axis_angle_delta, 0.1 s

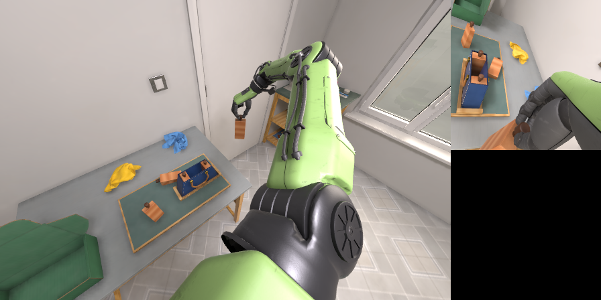R 452 -575 347, 0 0 -100, 71 71 0, 9, tips 15 34 124, 24 58 125, 6 58 125, -10 43 56. Base. Head -49 49. Camera 101 -60 794, 44 -50 -75, -75 -66 0

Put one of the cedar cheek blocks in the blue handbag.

position: 0.2 0.7 0.0; rotation: -0.03 -0.19 0.98 1.8; gripper: 0.0; thumb: 0.0 1.4 -0.4; index: -0.2 -0.8 -0.3; middle: 0.0 -0.7 -0.3; ring: 0.0 -0.1 0.0
base: 0.0 0.0 0.0
